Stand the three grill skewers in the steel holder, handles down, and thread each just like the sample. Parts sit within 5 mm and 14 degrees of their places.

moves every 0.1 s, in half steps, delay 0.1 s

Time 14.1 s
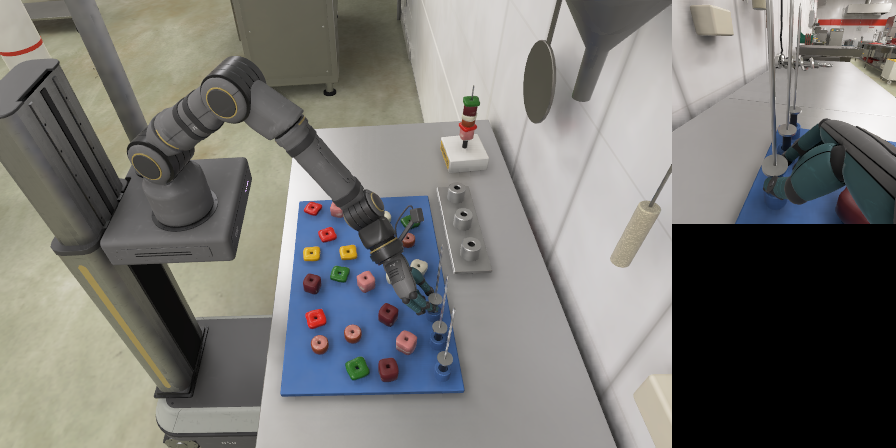C545 R530682378568573491486501401003t513527605i513549606m505537562e448594428

Rm500500497
R500484500m500500497
R500460500t502511496i502489496
R504438511t501507498i501493498m500500497
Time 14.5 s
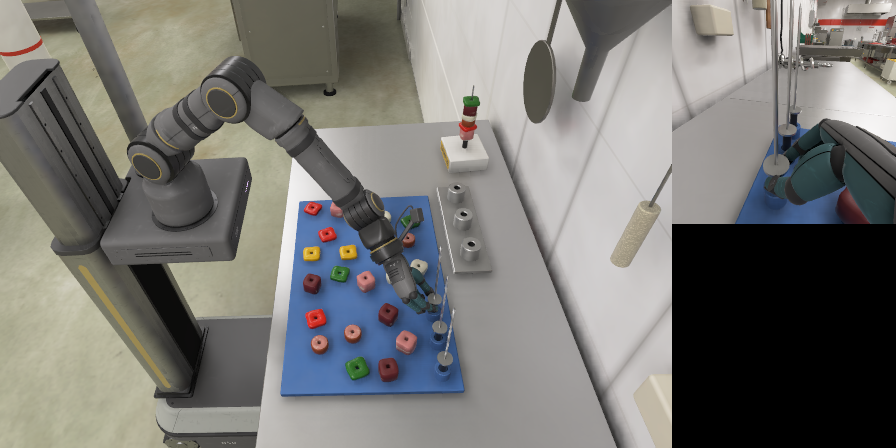C545 R530681378568573491486501401002t513529604i513549605m505537559e448594428

R508428531t501506498i501495498
R521436562m500500498
R531456594499498502500m500500498
R538474619500496500500
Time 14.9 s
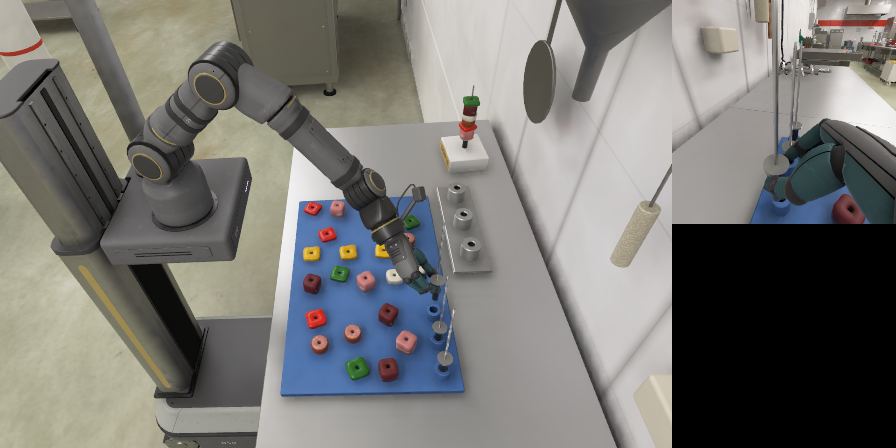C545 R532670383568573490486500401002t513529604i513550605m505537556e444588431

R541486629500494500500
R541490631500494500500
R541492631500492500500
R541492631500490500500
